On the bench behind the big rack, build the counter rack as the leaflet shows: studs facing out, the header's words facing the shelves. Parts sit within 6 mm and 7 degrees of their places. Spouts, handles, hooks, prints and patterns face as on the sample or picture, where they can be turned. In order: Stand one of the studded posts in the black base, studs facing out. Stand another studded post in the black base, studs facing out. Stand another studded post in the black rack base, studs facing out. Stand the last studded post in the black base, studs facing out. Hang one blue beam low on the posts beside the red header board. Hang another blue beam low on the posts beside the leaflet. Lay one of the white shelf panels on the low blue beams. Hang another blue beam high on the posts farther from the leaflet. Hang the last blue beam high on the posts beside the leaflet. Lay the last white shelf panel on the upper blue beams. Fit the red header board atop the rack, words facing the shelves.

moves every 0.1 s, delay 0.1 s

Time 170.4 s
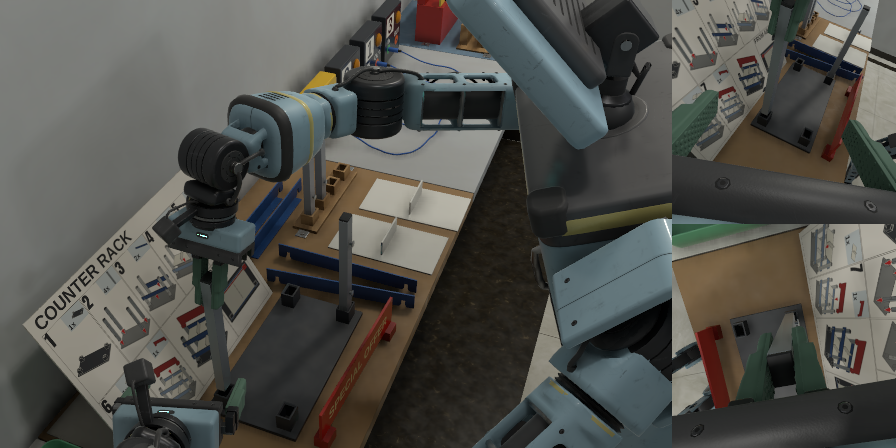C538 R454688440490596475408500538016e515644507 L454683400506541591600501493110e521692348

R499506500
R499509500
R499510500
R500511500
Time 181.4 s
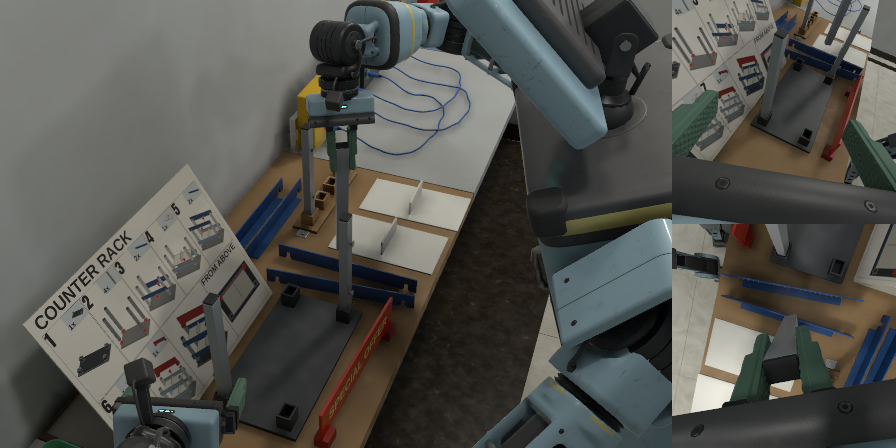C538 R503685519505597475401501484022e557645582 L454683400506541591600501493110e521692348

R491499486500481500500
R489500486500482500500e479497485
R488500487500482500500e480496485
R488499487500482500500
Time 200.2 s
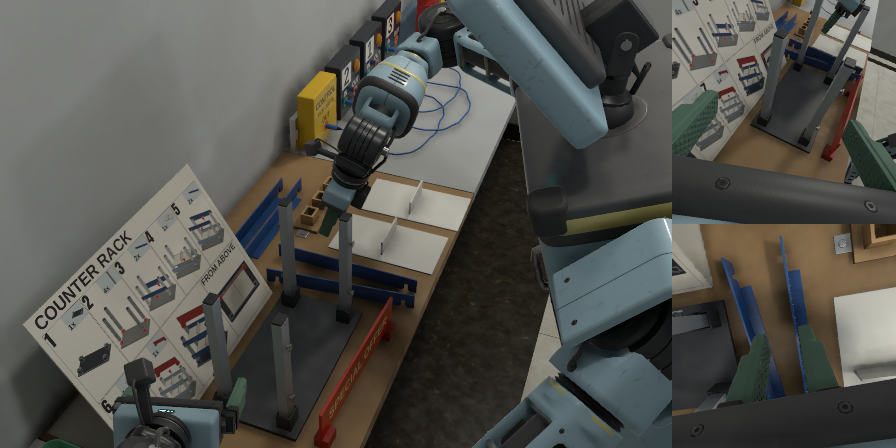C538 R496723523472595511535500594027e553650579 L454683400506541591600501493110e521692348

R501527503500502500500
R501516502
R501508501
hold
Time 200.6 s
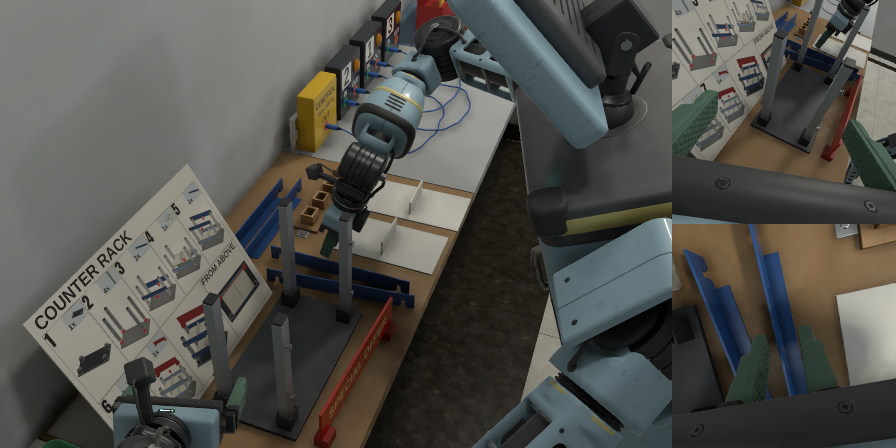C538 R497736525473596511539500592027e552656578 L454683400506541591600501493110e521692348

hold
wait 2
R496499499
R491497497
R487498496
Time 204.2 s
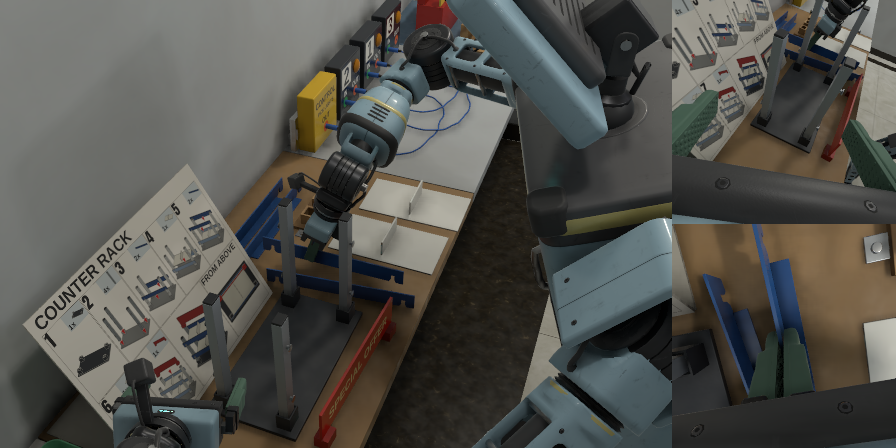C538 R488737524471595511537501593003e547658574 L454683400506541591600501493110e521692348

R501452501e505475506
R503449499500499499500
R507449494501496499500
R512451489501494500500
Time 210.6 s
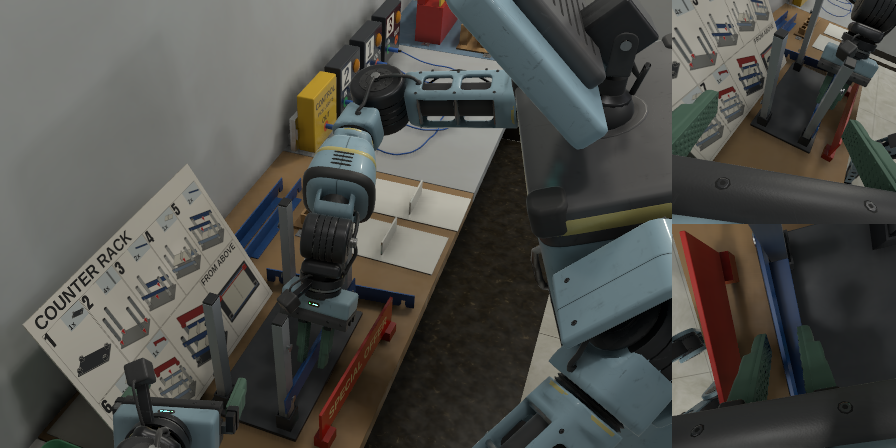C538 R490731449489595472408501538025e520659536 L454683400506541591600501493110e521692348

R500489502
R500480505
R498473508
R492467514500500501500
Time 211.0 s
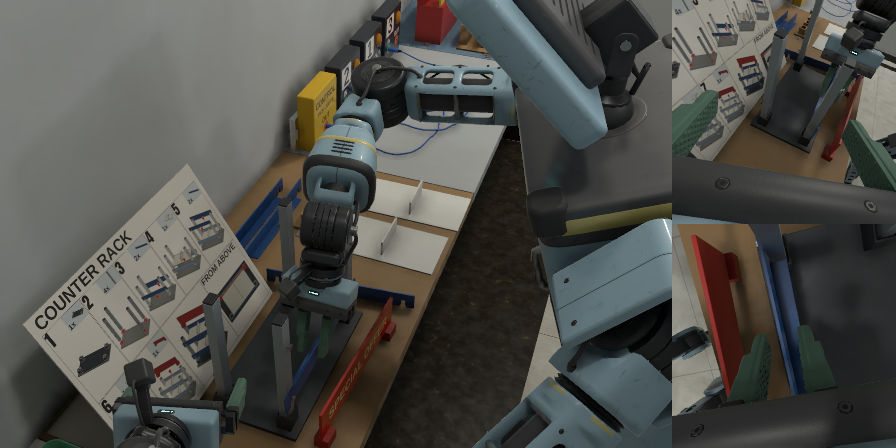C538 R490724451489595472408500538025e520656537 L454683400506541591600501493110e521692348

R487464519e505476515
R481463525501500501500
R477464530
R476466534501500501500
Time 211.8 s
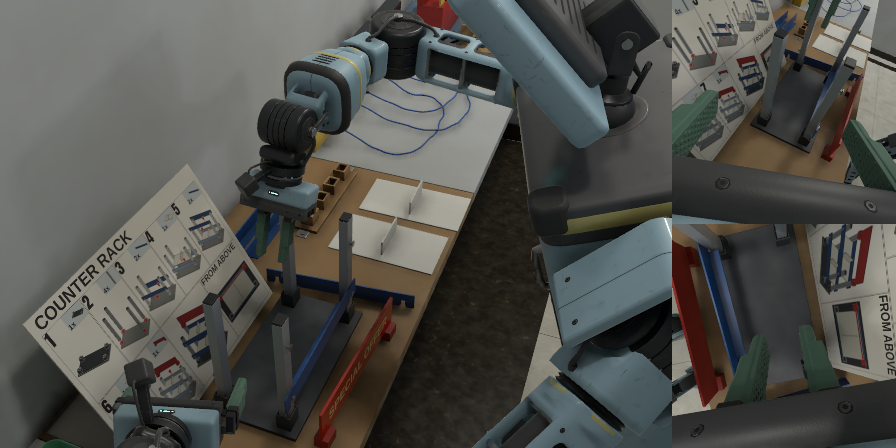C538 R473695477485595473408497538028e527641552 L454683400506541591600501493110e521692349

R477485545501500502500
R478491547501500502500
R480497549501500502500
R483505549501500502500
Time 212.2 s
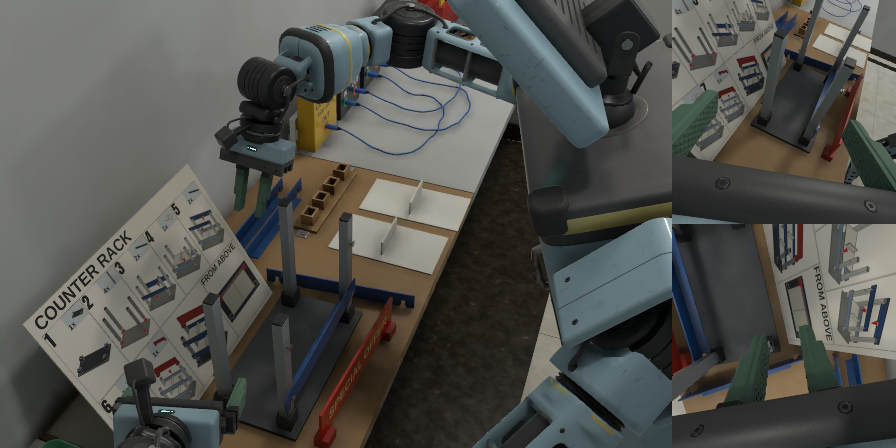C538 R463689497482595474408493539028e532639559 L454683400506541591600501493110e521692348

R485513548501500502500e511506514
R487521547501500502500e510508513
R489526545501500502500
R491532542
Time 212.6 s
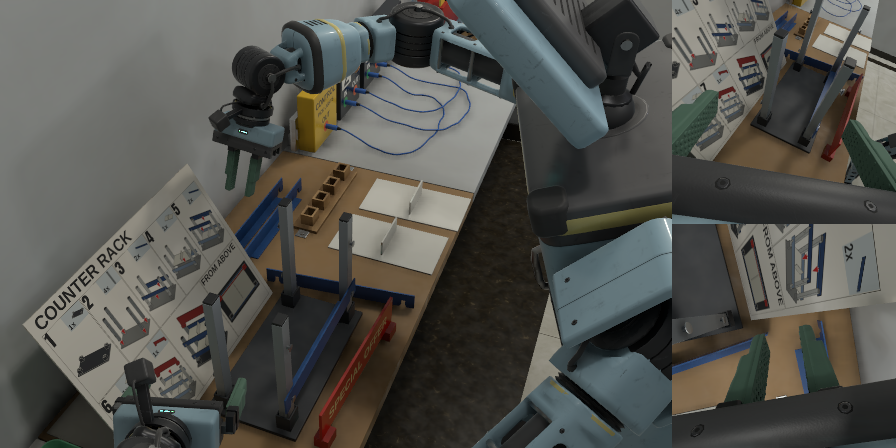C538 R457695519480595475408491538028e536642565 L454683400506541591600501493110e521692348

R493536538501500501500
R495541534501500502500
R496544532
R497544531501501502500
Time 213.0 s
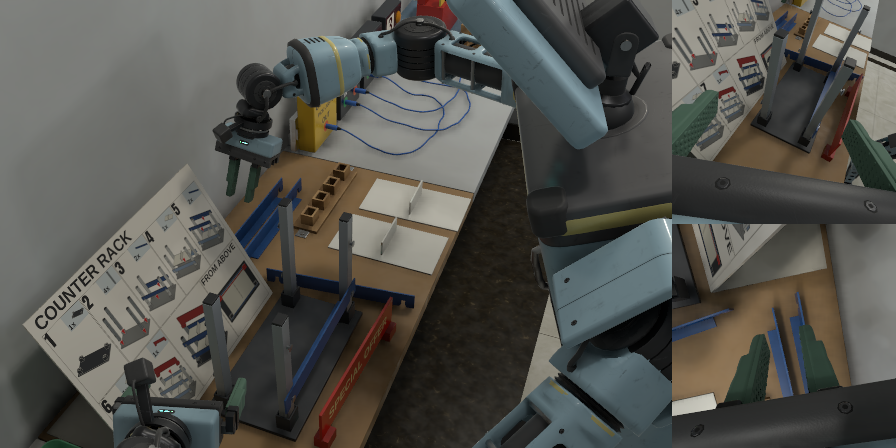C538 R454712535478595476408488538028e539650569 L454683400506541591600501493110e521692348

R497544530
R498540527500500501500
R499534523
R499524517
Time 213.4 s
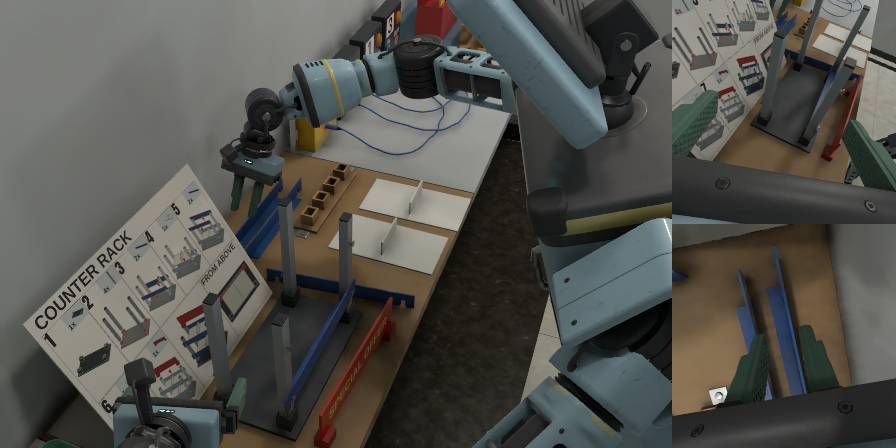C538 R453730547476594476409487538028e541660569 L454683400506541591600501493110e521692348

R500515510
R500507504
R500502501
hold
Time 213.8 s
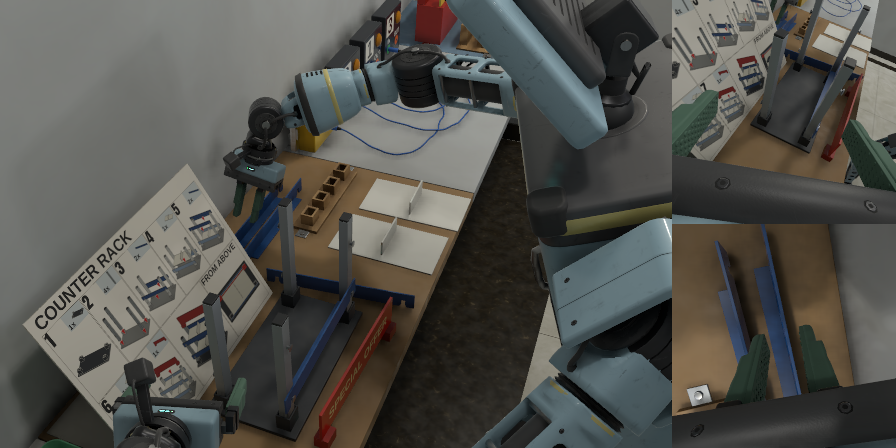C538 R453736551476594476409486538028e540664567 L454683400506541591600501493110e521692348

hold
R499503500
R499507500
R498513498
R497516498
R497513499
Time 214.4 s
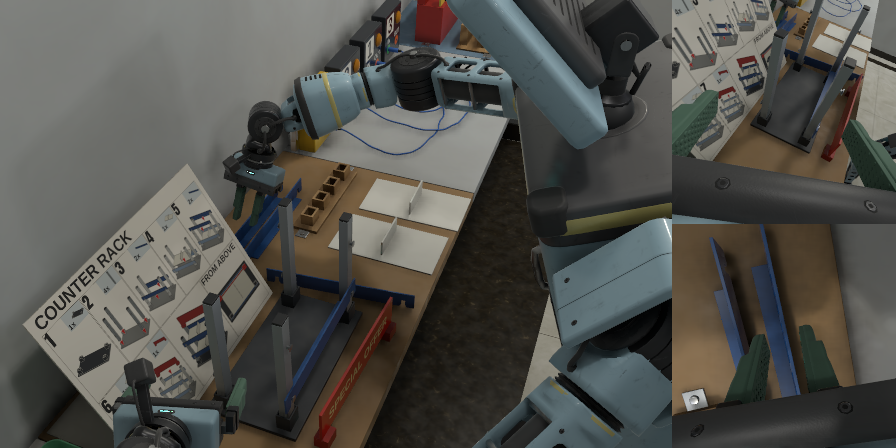C538 R453739551476594476409487538028e539665566 L454683400506541591600501493110e521692348

R498508499
R499504499
hold
hold
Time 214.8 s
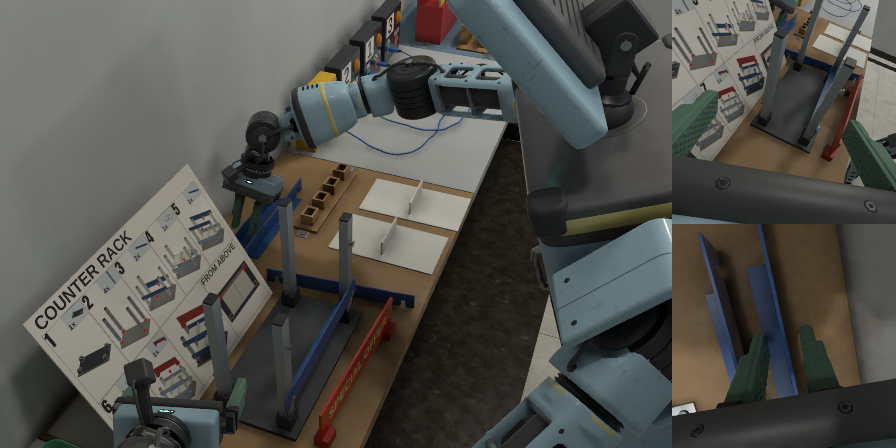C538 R452743551476594476409486538028e538668563 L454683400506541591600501493110e521692348

R500500500501500500472
hold
R500500500
hold
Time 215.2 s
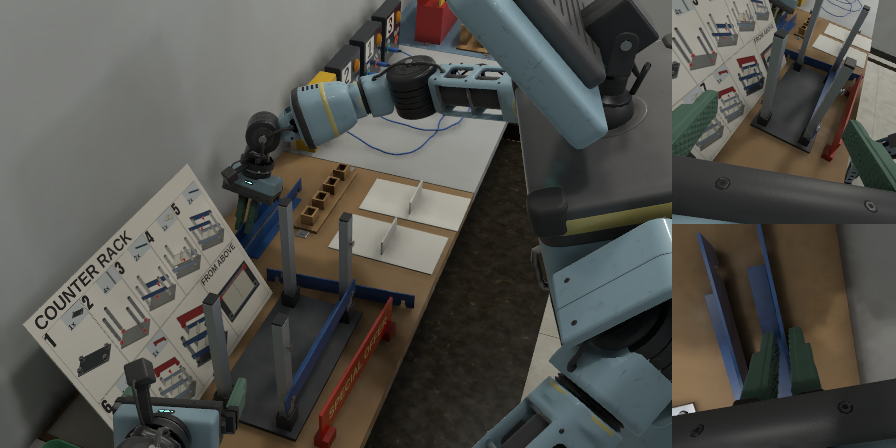C538 R452743551476594477409486538005e538668563 L454683400506541591600501493110e521692348

hold
hold
R500499500
R500494500
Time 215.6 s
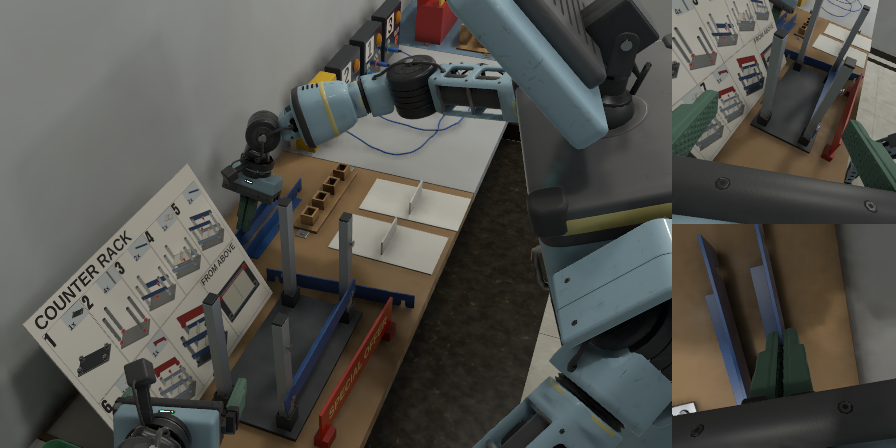C538 R452743551476594477409486538003e538667563 L454683400506541591600501493110e521692348

R501484499
R502475499
R504466498
R508458497499500499500e509476515
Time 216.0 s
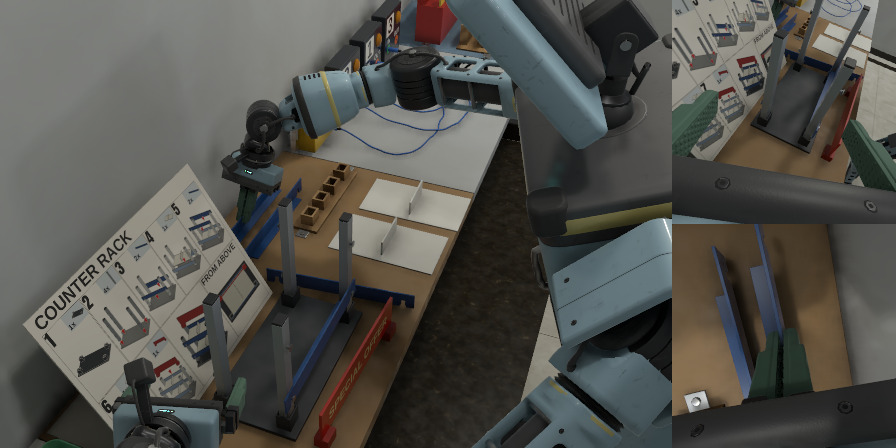C538 R452735550476594477409486538003e539664566 L454683400506541591600501493110e521692348

R511452495e512473516
R513451493e513475515
R514450490e512477513
R514452485499500499500e510479510
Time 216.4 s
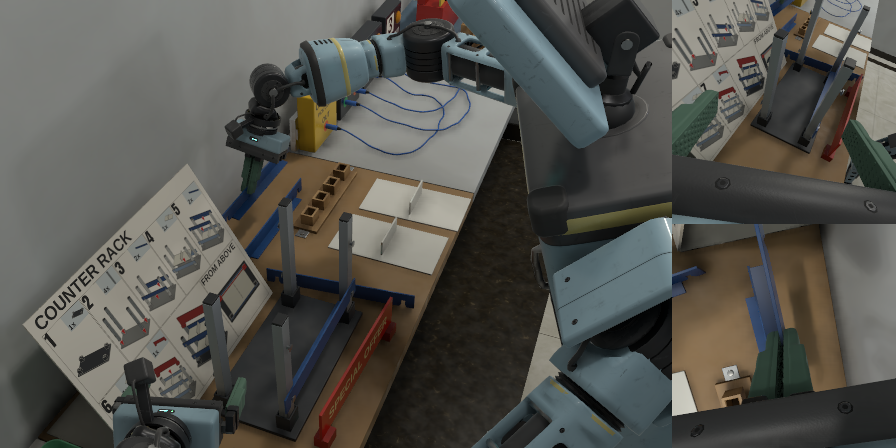C538 R457714548477594477409487538003e545653573 L454683400506541591600501493110e521692348

R513456478499500498500
R512461470
R509469462
R506478456499499498500
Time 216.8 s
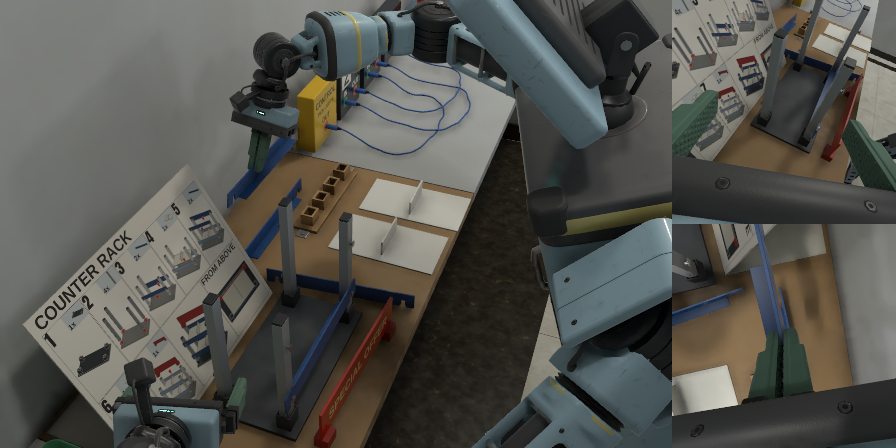C538 R463696537478595476409488539003e548645576 L454683400506541591600501493110e521692348

R502483451499499497500
R499485448499500498500
R498484448499500498500e479488478
R499483449499500498500e478486475
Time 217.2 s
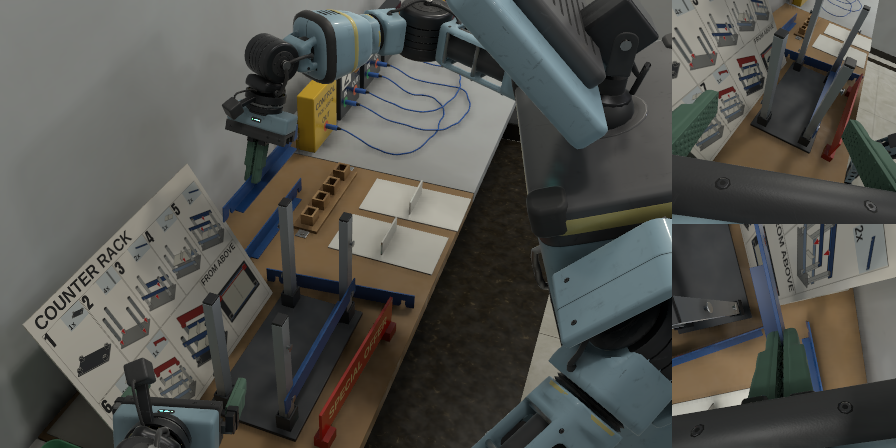C538 R463689515481595475408492538003e541641570 L454683400506541591600501493110e521692348

R498482449499500498500
R496483449499499498500
R492484449499500498500
R489487449499500498500
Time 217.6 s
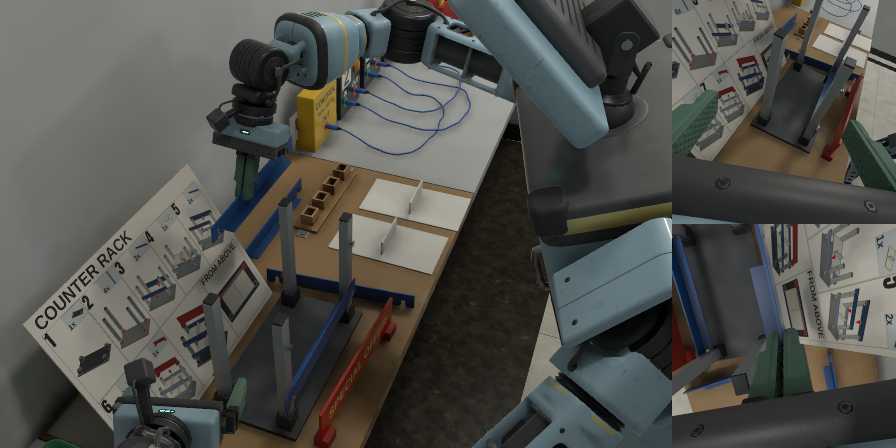C538 R462681493484595473408496538003e531636558 L454683400506541591600501493110e521692349

R486494452499500498500
R483501456499500498500
R484513464499500498500
R487526473499500499500
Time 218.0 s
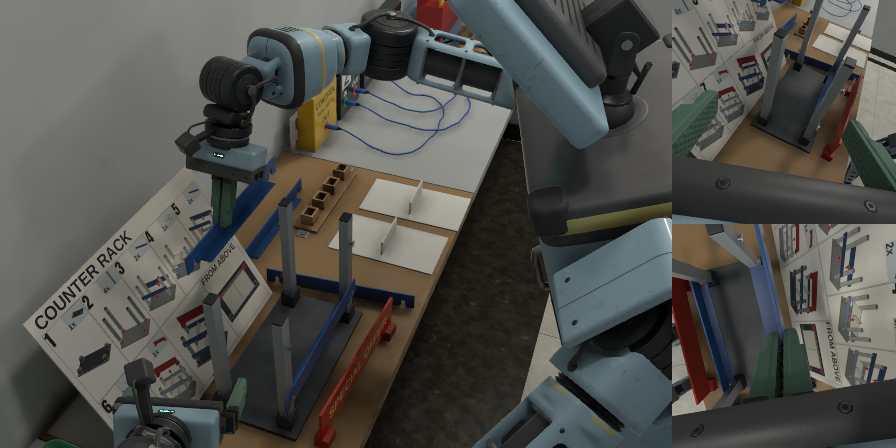C538 R455680472488595472408500538003e521635539 L454683400506541591600501493110e521692348

R491539484
R496547493
R500551498e499522500
R503552499
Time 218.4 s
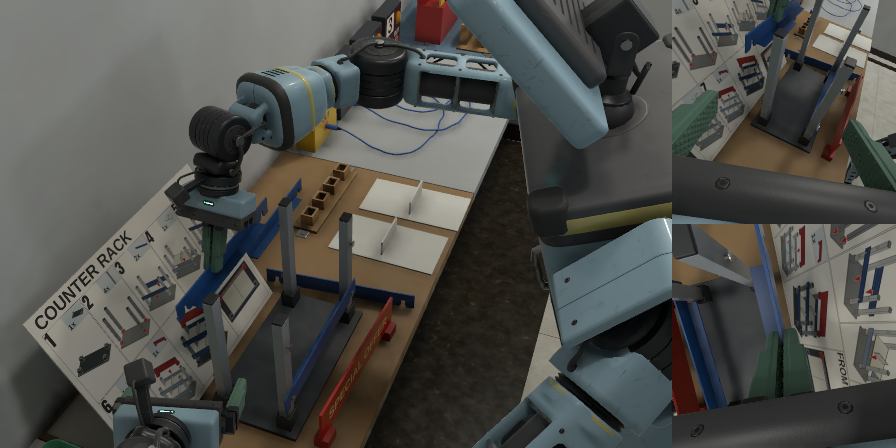C538 R452698466489595471408500538003e517643531 L454683400506541591600501493110e521692348

R505546498
R506539498
R505527498
R504517499
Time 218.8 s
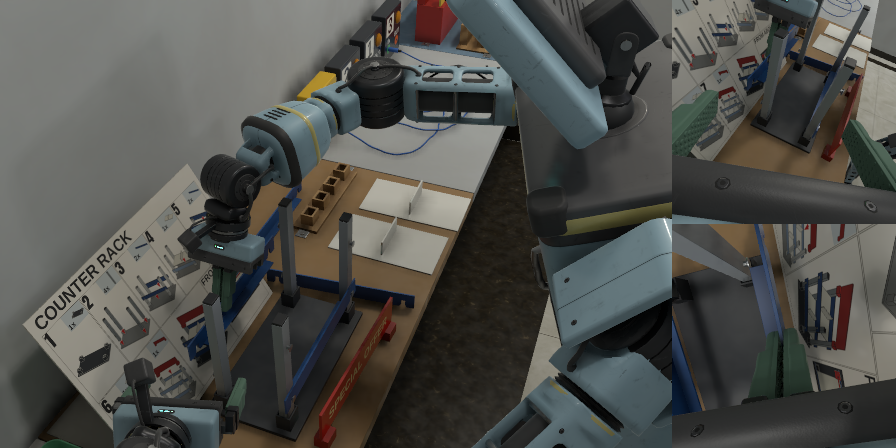C538 R454717465489595471408500538003e518653531 L454683400506541591600501493110e521692348

R502508500
R501502500
hold
hold
R502499499501500499500
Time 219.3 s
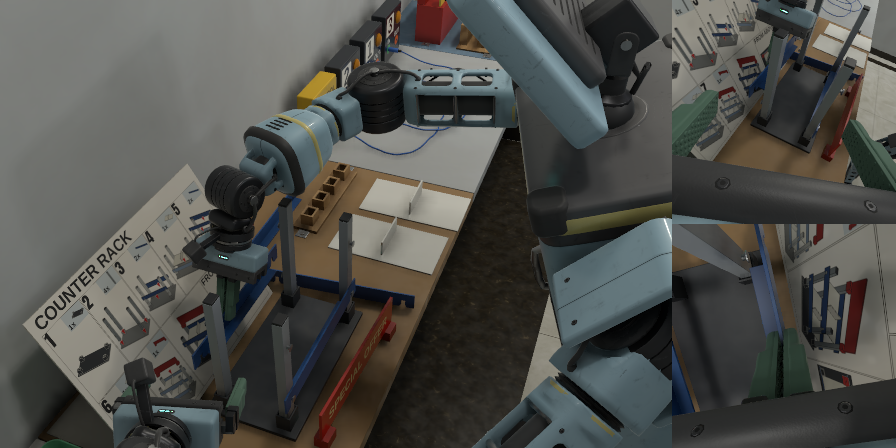C538 R455720465488595471408500538003e518655531 L454683400506541591600501493110e521692348

R504499498
R508500496
R511500496
R511501495
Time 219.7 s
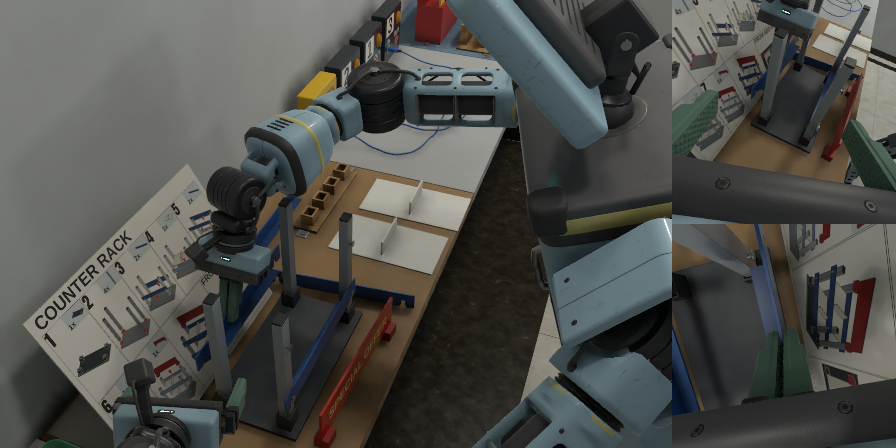C538 R457720464489595472408501538003e518655531 L454683400506541591600501493110e521692348

R509502496
R506505497
R503508499
R502510500
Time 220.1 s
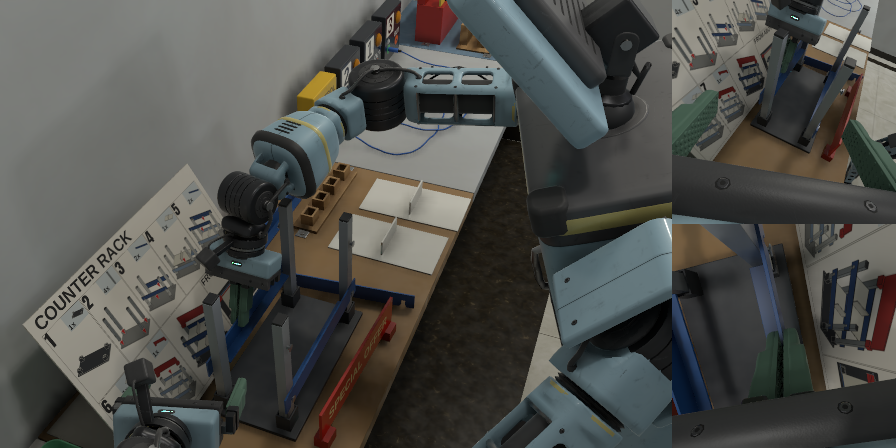C538 R461721462489595472408501538003e518655533 L454683400506541591600501493110e521692348

R501511500
R500510500
R500509500
R500506500
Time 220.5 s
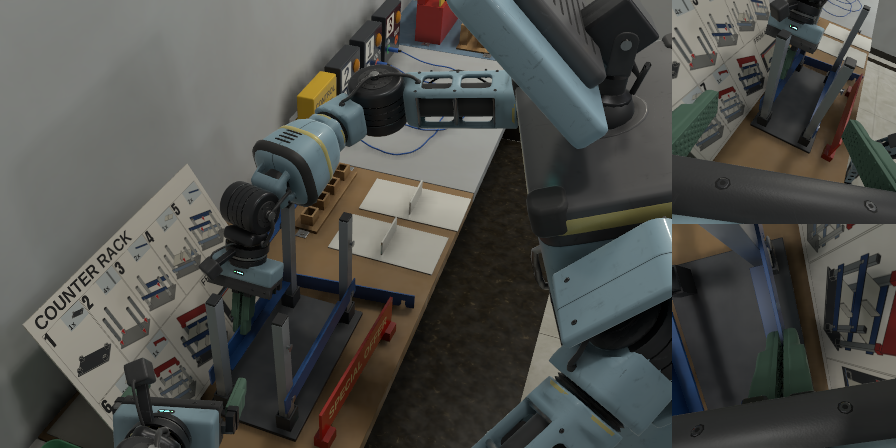C538 R461726462489595472408501538003e518658532 L454683400506541591600501493110e521692348

R500504500
hold
hold
hold
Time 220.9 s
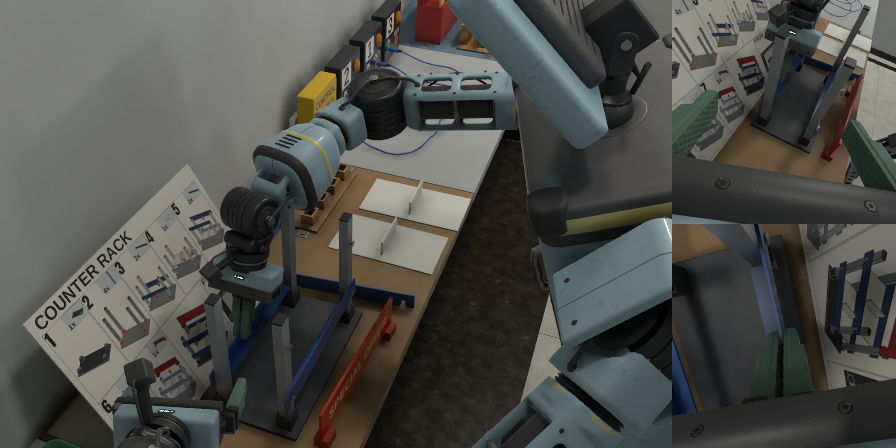C538 R461728462489595472408501538003e518659532 L454683400506541591600501493110e521692348

R500500500500500500522
hold
hold
hold
hold
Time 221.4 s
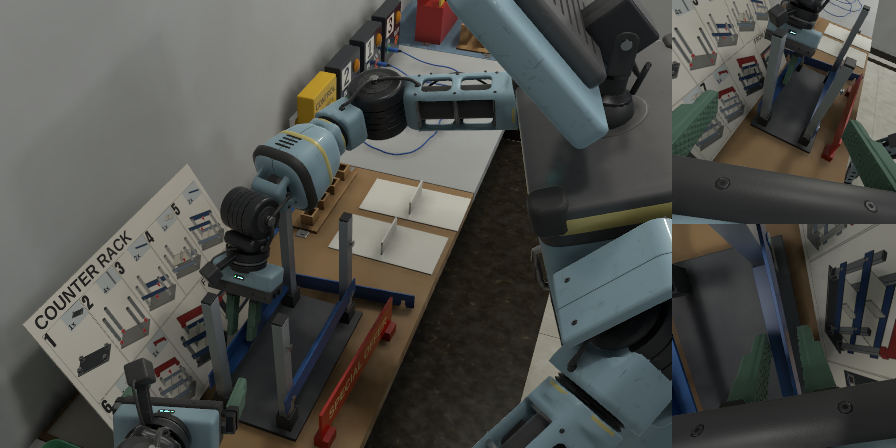C538 R461728462489595472408501538025e518659532 L454683400506541591600501493110e521692348

hold
hold
hold
R500496500
R501490502
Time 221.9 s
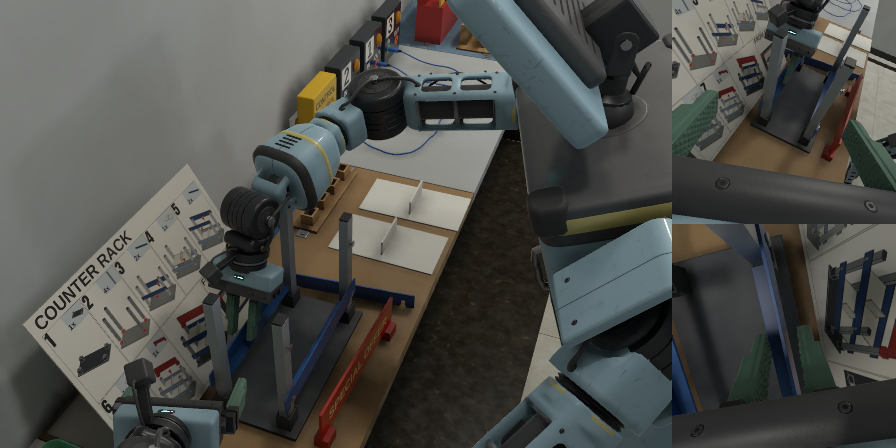C538 R461728462489595472408501538025e518659532 L454683400506541591600501493110e521692348

R502481505
R504474507
R508465511
R512460516500500500503
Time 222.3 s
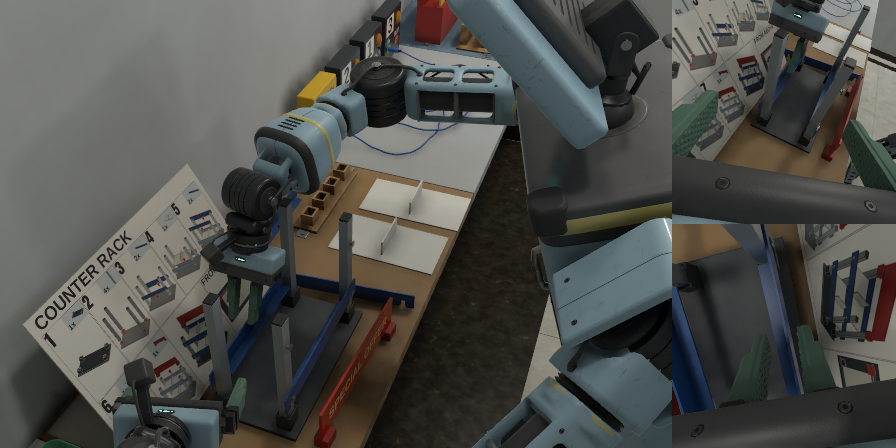C538 R462719465489595472408501538025e519655535 L454683400506541591600501493110e521692348

R515457520
R518457522e512474527
R519458523e514474527
R520458524
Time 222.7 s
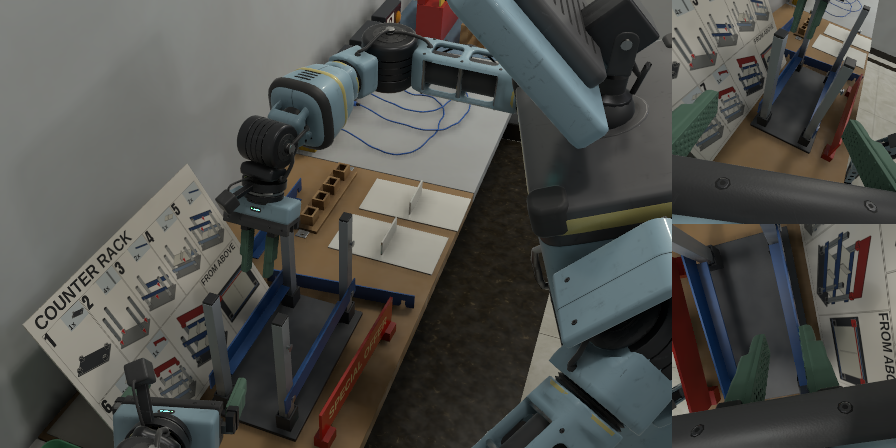C538 R469700473489595472408500538028e523644546 L454683400506541591600501493110e521692348

R521462526
R522465529500500499504
R526475532
R529483536500500500503
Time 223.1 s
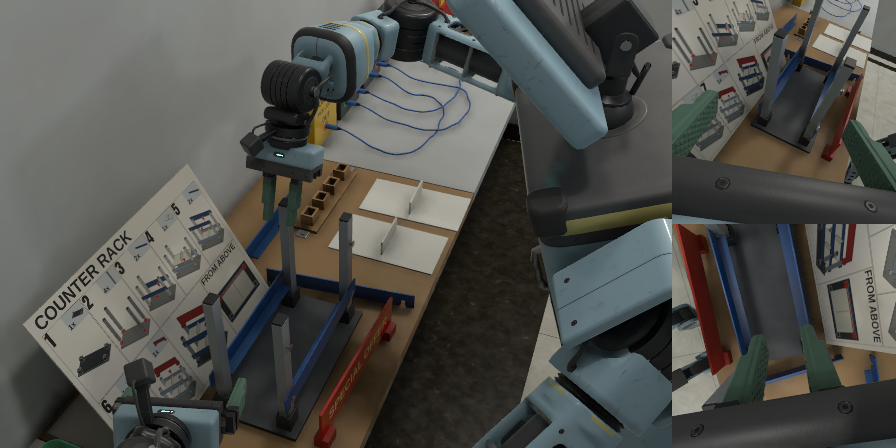C538 R479684485489595472408501538032e532636559 L454683400506540591600501493110e521692348

R529492538
R530501538
R529511536e536506530
R527519534e536509527
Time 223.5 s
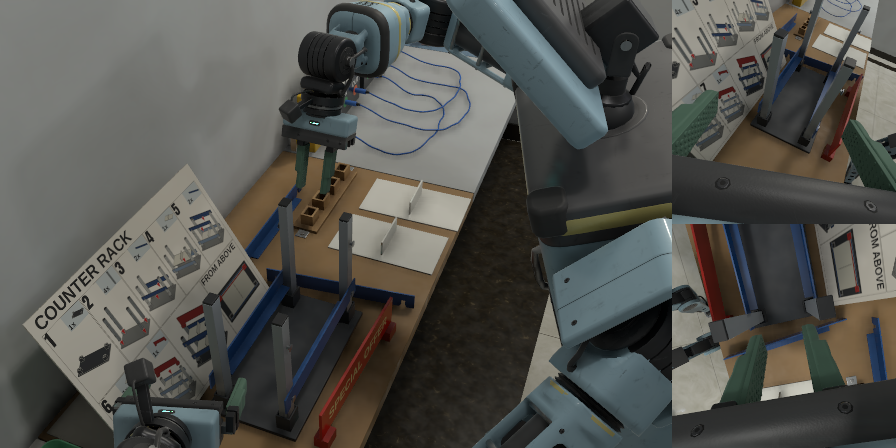C538 R492682502488595472408500539033e546636574 L454683400506541591600501493110e521692348

R525528532e535515524
R524535530e536516522
R523536528499501500500
R522537528
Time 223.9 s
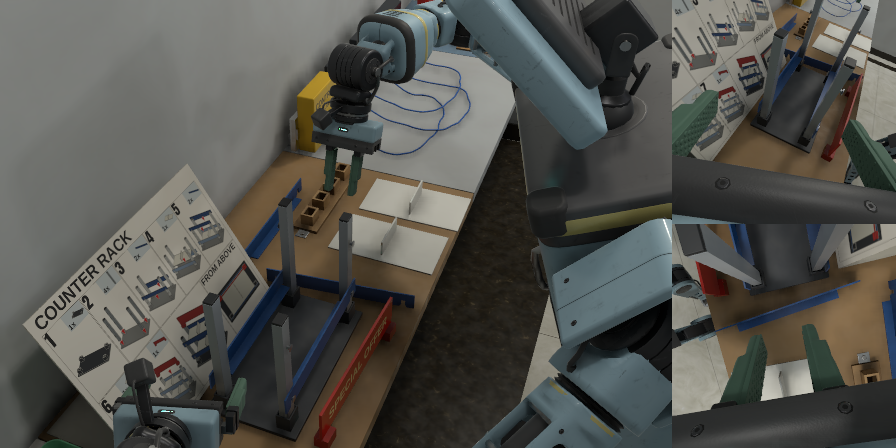C538 R504694515488595471408500539033e562641584 L454683400506541591600501493110e521693348

R523539529
R523537529501499500500
R523537528
R522538528
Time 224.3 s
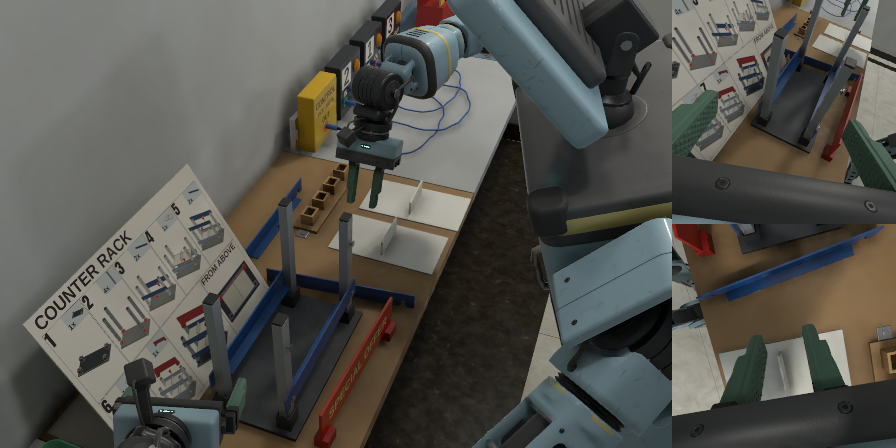C538 R514711527488595471408500539033e578648590 L454683400506541591600501493110e521692348

R522538528
R522536528
R520532525
R517527521
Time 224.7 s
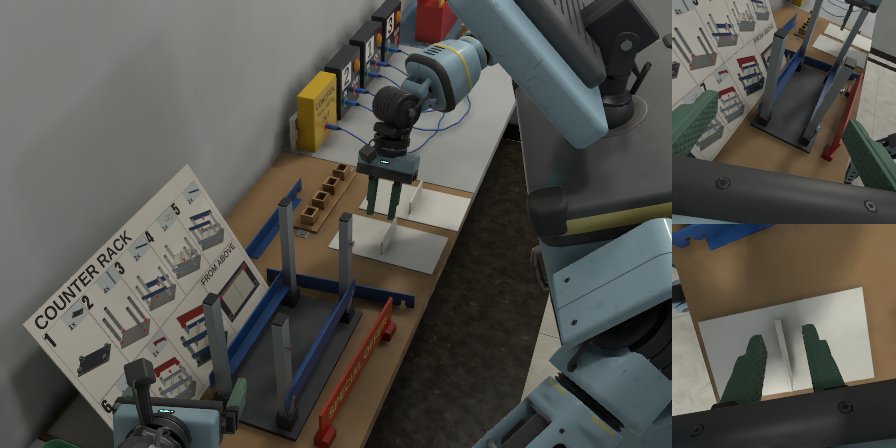C538 R524727539488595471408501539033e592651592 L454683400506541591600501493110e521692348

R512520515
R507513509
R503506505
hold
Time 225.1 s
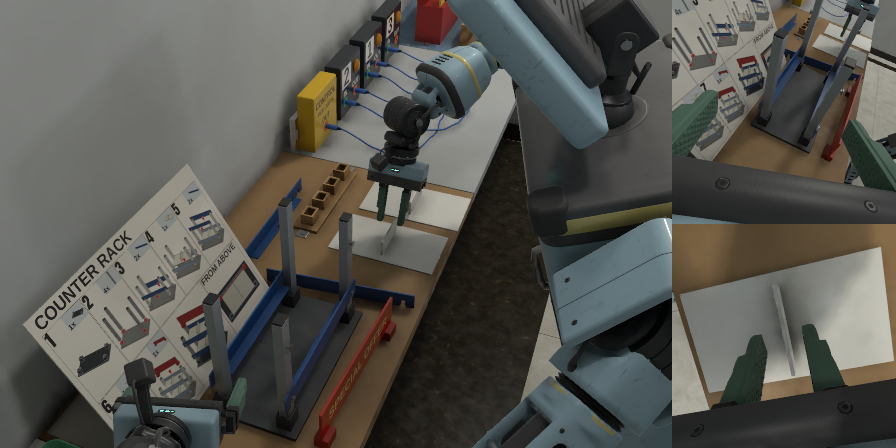C538 R529735545488595471408500539033e597651593 L454683400506541591600501493110e521692348

hold
hold
R499502498
R499506497
R498511497
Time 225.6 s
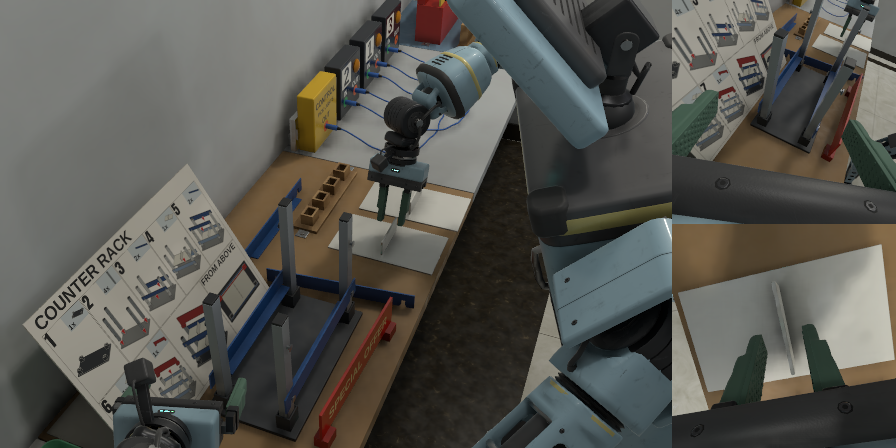C538 R528735545488595471408500539033e597651593 L454683400506541591600501493110e521692348

R498515497
R499518496
R499517496
R499513498
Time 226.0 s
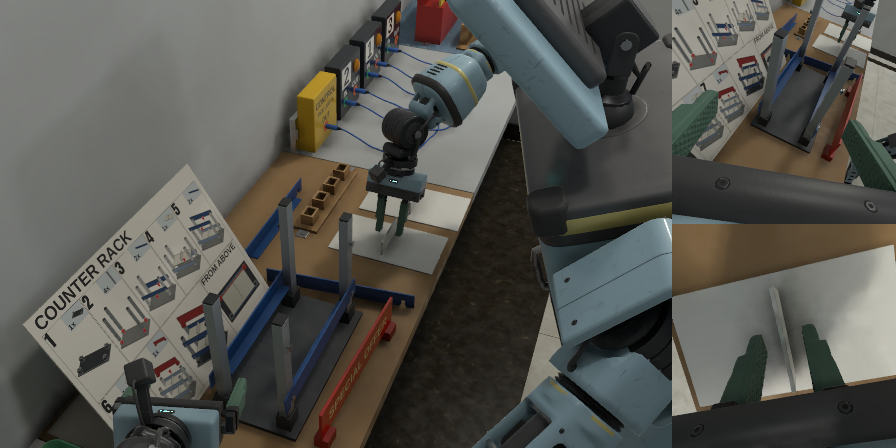C538 R528741544488595471408500539033e593653592 L454683400506541591600501493110e521692348

R499508499
hold
hold
R500500500500500500467
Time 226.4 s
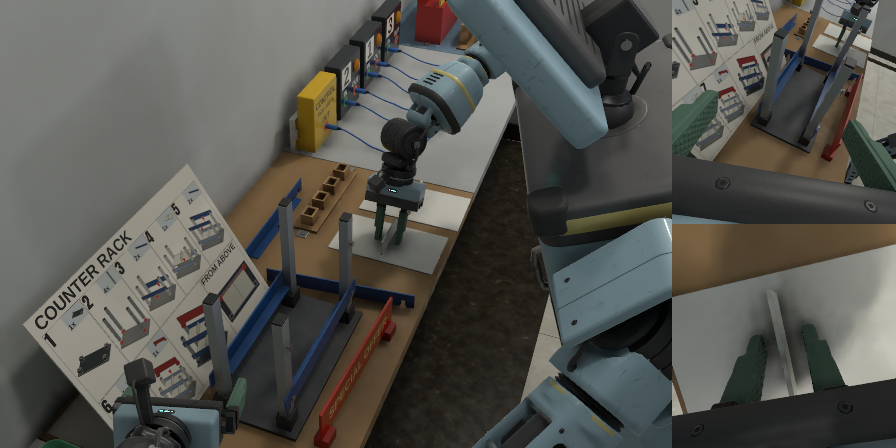C538 R527745543488595471408500539033e591655592 L454683400506541591600501493110e521692348

hold
hold
hold
hold
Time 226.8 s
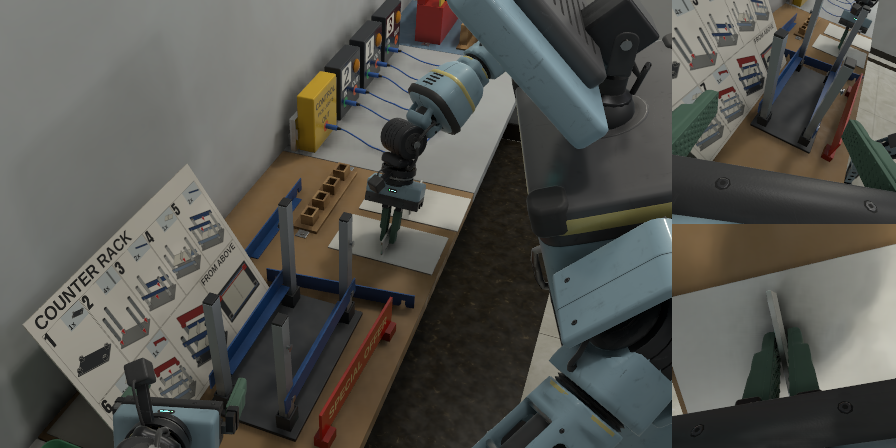C538 R527745543488595471408500539004e591655592 L454683400506541591600501493110e521692348

hold
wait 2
R500497500
R500492500
R498485498500501500500
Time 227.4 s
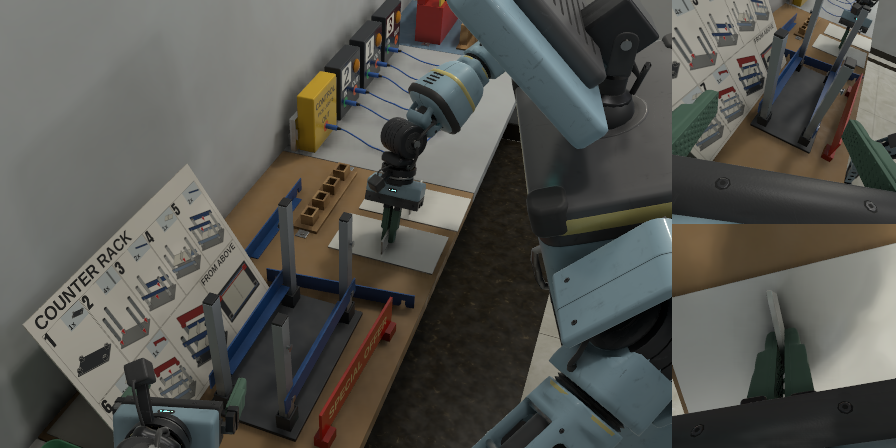C538 R527745543488595471408501539004e591655592 L454683400506541591600501493110e521692348

R497477495500503500500
R495468491500505500500
R493461488500507500500
R490456485500508500500
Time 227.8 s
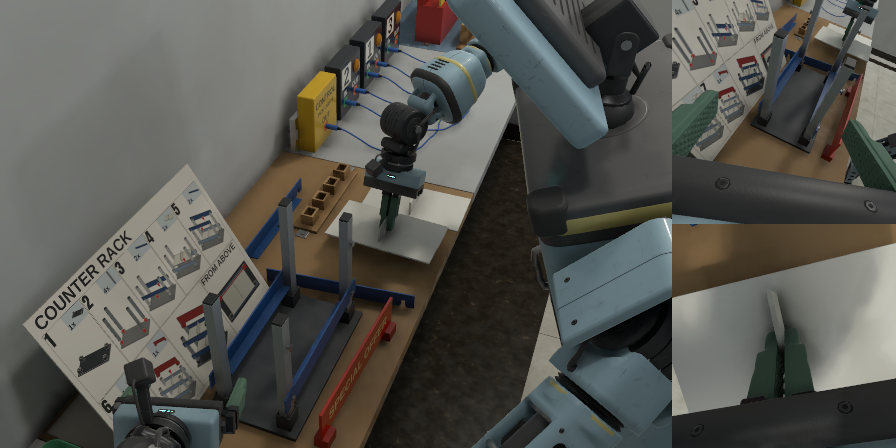C538 R526733540487595472410500544004e594653592 L454683400506541591600501493110e521692348

R489455483500509500500e493491500
R488454482500510500500e490491500
R488453481500511500500e486491499
R488453481500511500500e482490498
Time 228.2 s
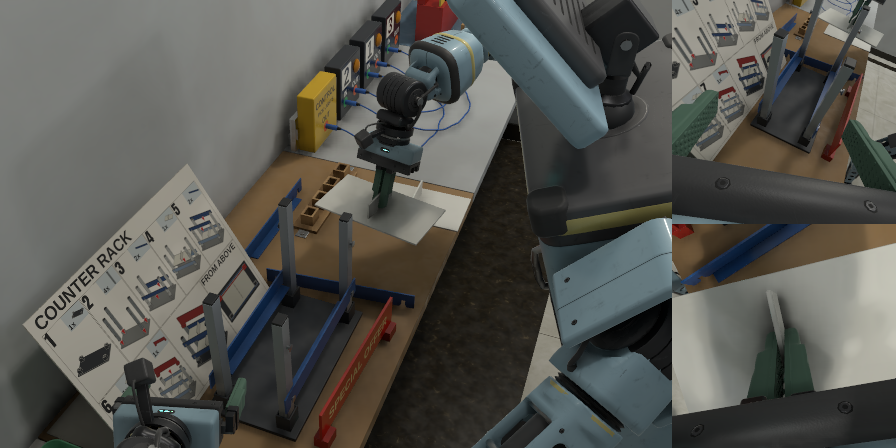C538 R521713533483595475418500557004e592649592 L454683400506541591600501493110e521692348

R488454481499510500500
R489455481499510500500
R488454481500511500500
R487459480500512500500
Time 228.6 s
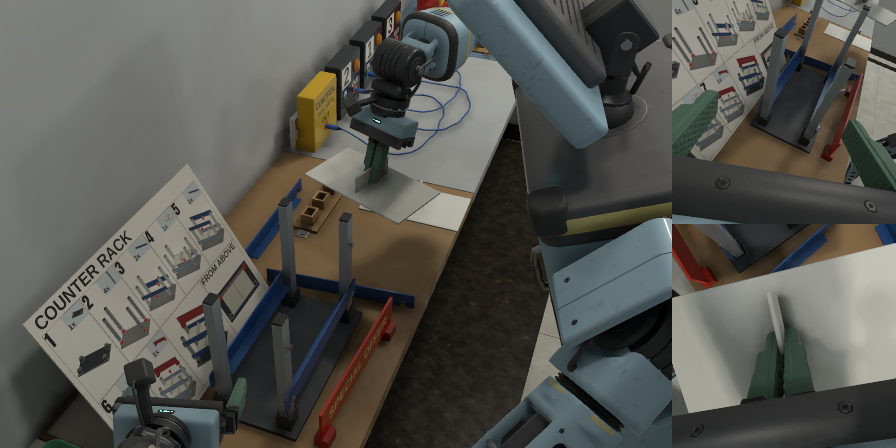C538 R516693525479595478428500569004e583644591 L454683400506541591600501493110e521692348

R486466478500512500500
R484475475500514500500e465481486
R482483472500516500500
R481491470500517500500
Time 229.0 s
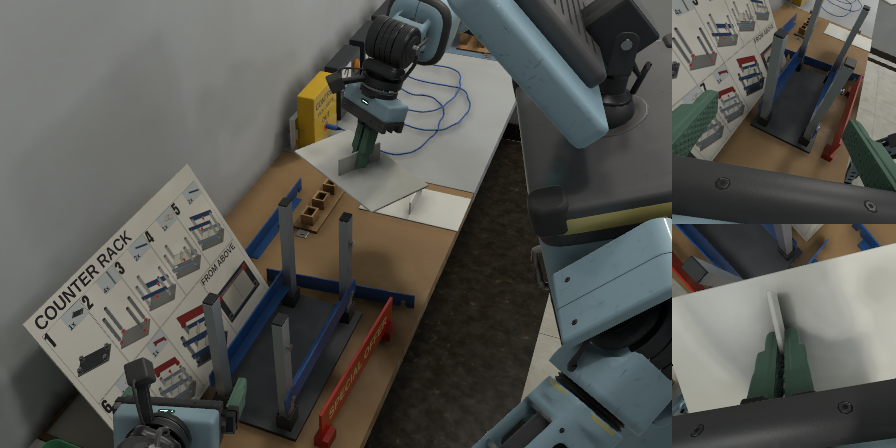C538 R509679515475595483444500583004e569637587 L454683400506541591600501493110e521692348

R481496469500517500500
R481498469500518500500
R480499469499518501500
R481499469499518501500e467488470
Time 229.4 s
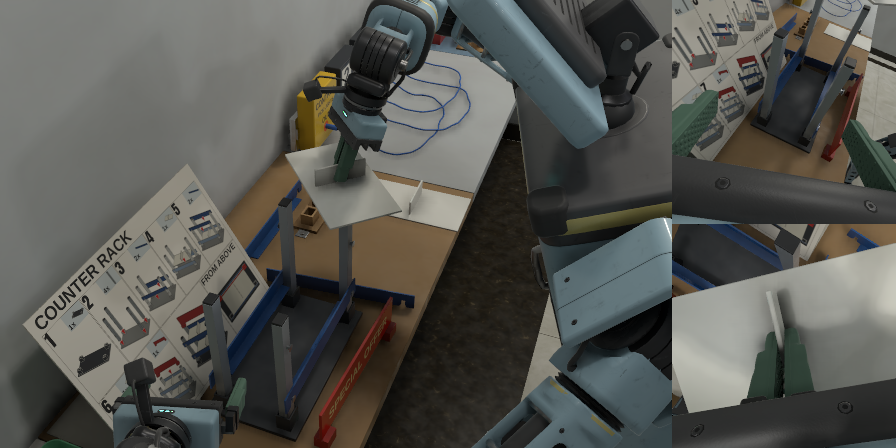C538 R500678501472596491468500595004e551632577 L454683400506541591600501493110e521692348

R482499470500518500500
R481499470500518500500
R481499469500518500500
R482499469500518500500
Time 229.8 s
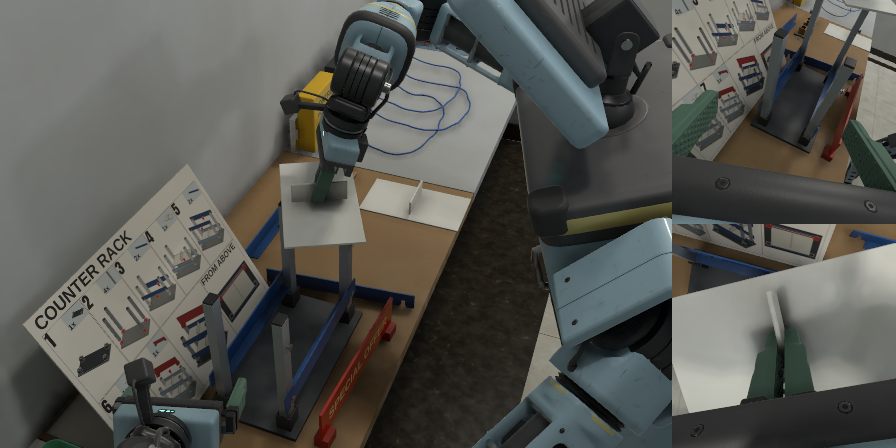C538 R492677488470595499495500600004e537627562 L454683400506541591600501493110e521692348

R482499469500518501500
R482501470500517501500
R483502471500516500500
R485503474500515500500e487496466
